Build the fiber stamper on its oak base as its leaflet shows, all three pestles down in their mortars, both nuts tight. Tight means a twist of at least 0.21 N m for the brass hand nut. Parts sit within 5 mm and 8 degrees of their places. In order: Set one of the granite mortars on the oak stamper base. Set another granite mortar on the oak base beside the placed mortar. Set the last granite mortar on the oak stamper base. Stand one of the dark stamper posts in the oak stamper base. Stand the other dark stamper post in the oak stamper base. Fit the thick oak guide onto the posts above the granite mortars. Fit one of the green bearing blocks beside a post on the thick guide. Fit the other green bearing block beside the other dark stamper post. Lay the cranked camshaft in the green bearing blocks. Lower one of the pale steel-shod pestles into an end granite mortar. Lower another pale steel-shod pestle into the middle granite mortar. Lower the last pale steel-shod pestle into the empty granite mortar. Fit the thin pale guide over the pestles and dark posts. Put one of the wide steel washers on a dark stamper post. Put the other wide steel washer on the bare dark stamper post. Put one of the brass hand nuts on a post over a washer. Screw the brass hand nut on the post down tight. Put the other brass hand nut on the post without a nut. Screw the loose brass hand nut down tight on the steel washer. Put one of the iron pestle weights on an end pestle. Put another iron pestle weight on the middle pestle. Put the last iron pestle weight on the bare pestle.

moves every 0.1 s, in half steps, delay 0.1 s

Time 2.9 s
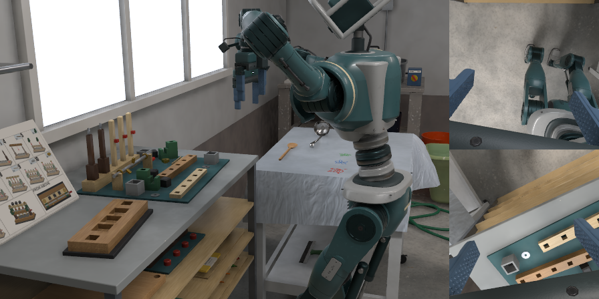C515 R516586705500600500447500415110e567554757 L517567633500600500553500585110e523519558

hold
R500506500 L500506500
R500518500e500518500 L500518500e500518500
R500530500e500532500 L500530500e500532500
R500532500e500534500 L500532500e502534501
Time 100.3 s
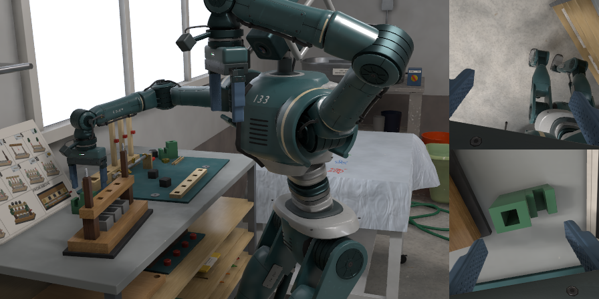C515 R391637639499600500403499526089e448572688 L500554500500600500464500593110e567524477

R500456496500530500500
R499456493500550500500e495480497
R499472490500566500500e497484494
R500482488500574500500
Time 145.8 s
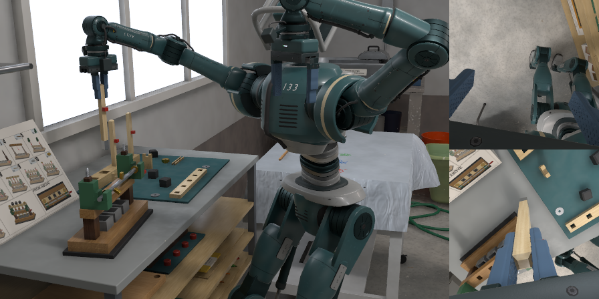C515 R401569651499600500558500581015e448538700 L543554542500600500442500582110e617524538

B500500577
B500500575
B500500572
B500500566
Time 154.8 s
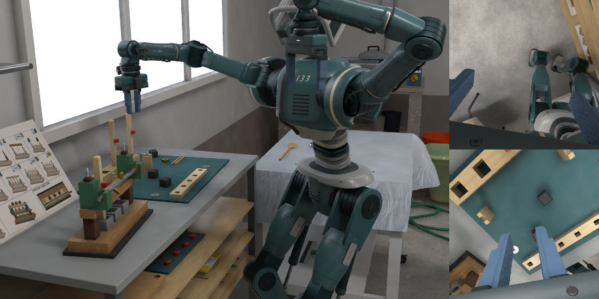C515 R417590707500600500565500576027e469546760 L550554586500600500449500586110e619524575

R474496582500480500500
R470496593500476500500
R469496600500476500500
R470498602500476500500
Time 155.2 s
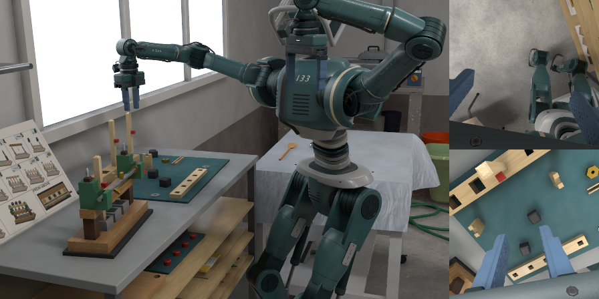C515 R412590723501600500553500585036e471549767 L550554586500600500449500586110e619524575

R470498602502476501500
R471498601502476501500
R473508597500476500500
R476524587500478500500
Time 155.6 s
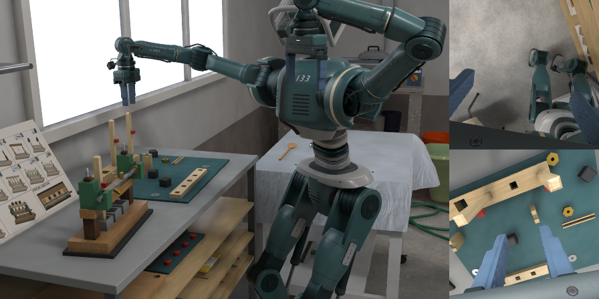C515 R405589748501600500535500594036e474552773 L550554586500600500449500586110e619524575

R484540557502486501500e503512511
R492546526502494501500e506508510
R497530505e503506506
hold
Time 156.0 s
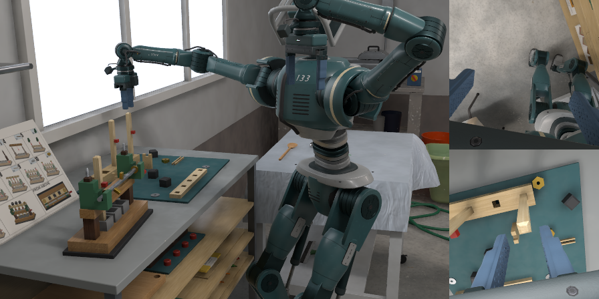C515 R402597758500600501527499596036e475554775 L550554586500600500449500586110e619524575

hold
R500500500
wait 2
R499500497
hold
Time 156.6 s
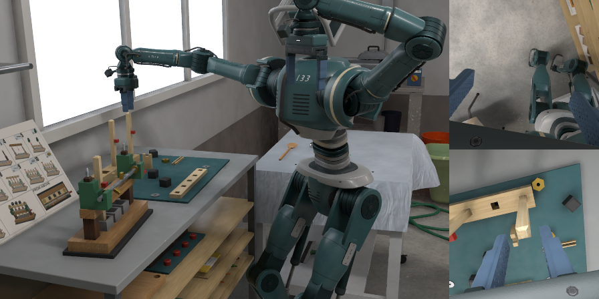C515 R402598758500600501527499596036e475554775 L550554586500600500449500586110e619523575

hold
hold
R500520500499498502500
R500542500
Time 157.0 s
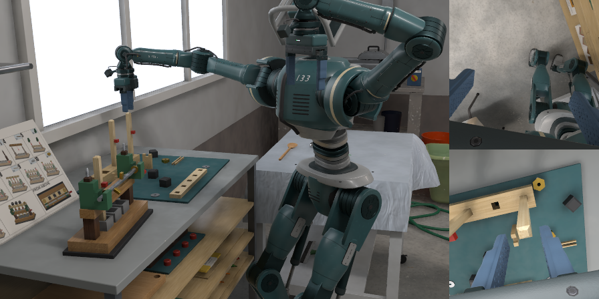C515 R402598758500600501527499596036e474554775 L550554586500600500449500586110e619523575

R499552502
R499548502
R500538500
R500524500
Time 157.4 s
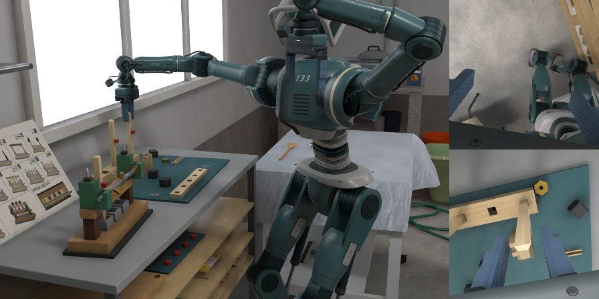C515 R402609758500600500526500596036e475558777 L550554586500600500449500586110e619523575

R500512500
hold
hold
R500498500500500500471
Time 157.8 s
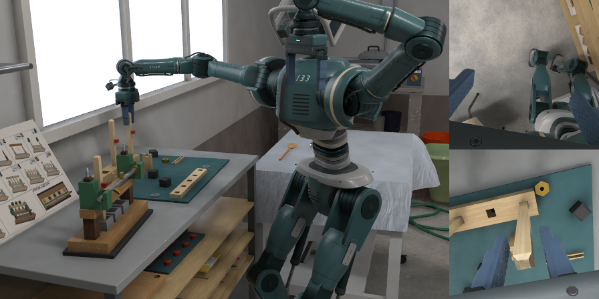C515 R402611758500600500526500597036e475559777 L550554586500600500449500586110e619523575

hold
hold
hold
hold
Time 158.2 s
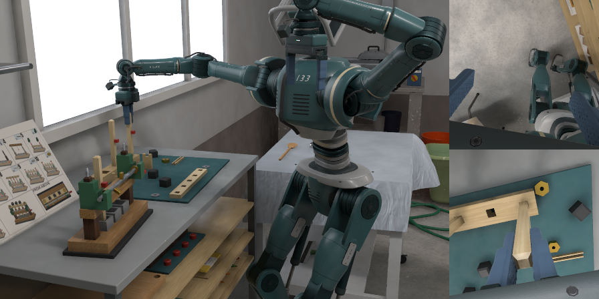C515 R402611758500600500526500596015e475559777 L550554586500600500449500586110e619523575

hold
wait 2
R500474500
R502444497
R506422485500498500500
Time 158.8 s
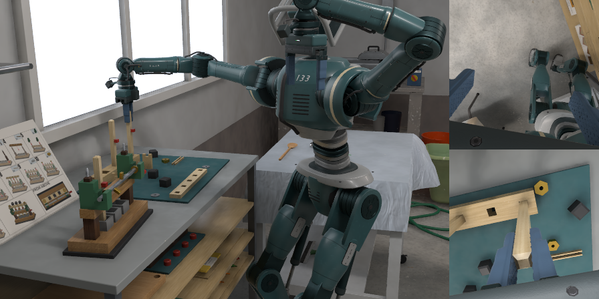C515 R402605758500600500526500596015e475557777 L550553586500600500449500586110e619523575

R511418467500496500500
R523440439498492499500
R532470419500490500500
R534486407500488500500e499484490
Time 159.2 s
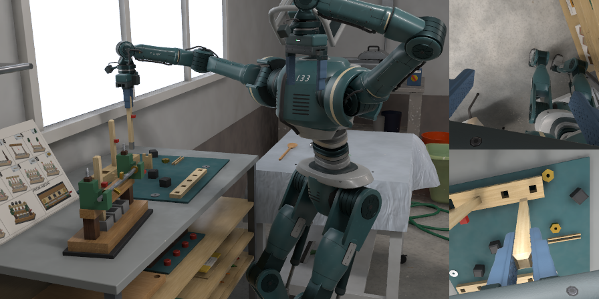C515 R406593746499600500521500598015e475553775 L550554586500600500449500586110e619523575

R535490405498488499500
R537490406498488499500
R537490406500488500500
R535490405500488500500
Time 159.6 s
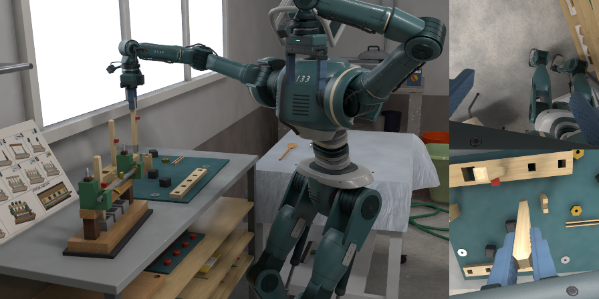C515 R413591728499600500513500599015e474551772 L550553586500600500449500586110e619524575

R535490405500488500500
R535492405498488499500
R535492410498488499500
R528492426500490500500e489480462
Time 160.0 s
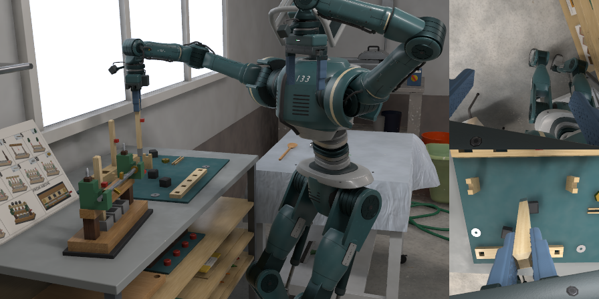C515 R421589707499600500504500600015e470548765 L550554586500600500449500586110e619524575

R522494446500494500500
R511496472
hold
hold
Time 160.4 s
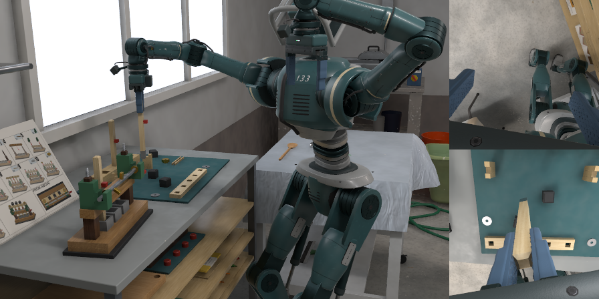C515 R425588697499600500500500600015e468545758 L550554586500600500449500586110e619524575

hold
hold
R500500500 B502502500
B505505498
B511511495
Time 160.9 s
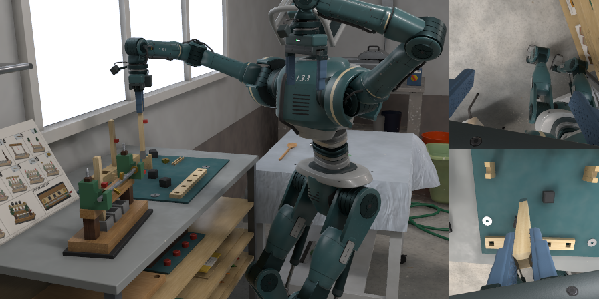C515 R424588697499600500501500600015e468545757 L550553586500600500449500586110e619524574

B517516491
B522522489
B526526487
B530530485
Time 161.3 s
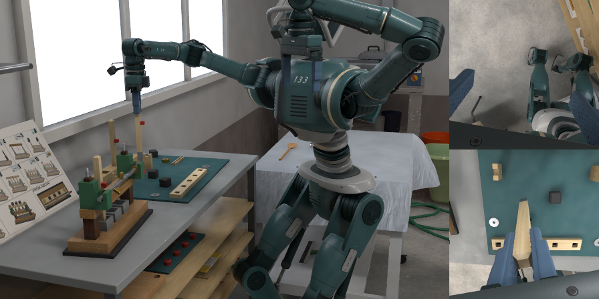C515 R422588691499600500503500600015e467545749 L544553576500600499452500588110e612524560

B533532484
B535534483
B536535482
B536535482
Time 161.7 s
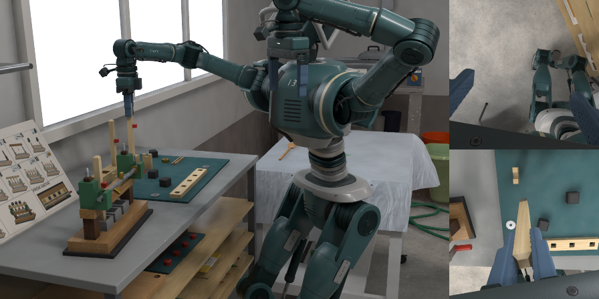C515 R417588680499600500508500600015e465545738 L534554560500600500455500590110e603524544

B535535483
B533533484
B531530485
B527527486
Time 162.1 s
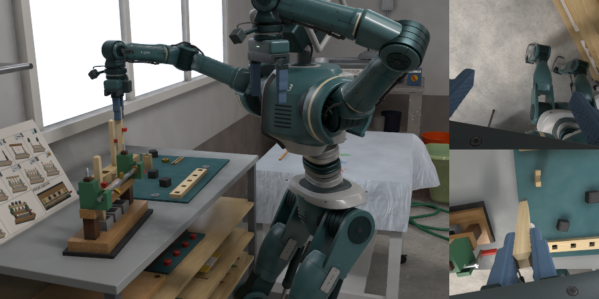C515 R410588667499600500513500599015e461545720 L520554540500600500461500592110e586524518

B523523489
B518518491
B513512494
B507506496
